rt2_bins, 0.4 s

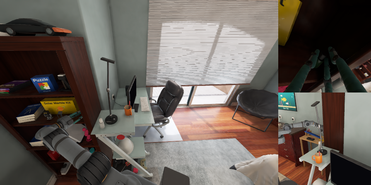R 715 -352 146, -2 -99 -15, -18 -14 97, 39. Base. Camera -25 85 753, 33 -80 -50, -93 -38 0

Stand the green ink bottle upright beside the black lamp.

0 127 118 126 128 128 127 177 128 128 128
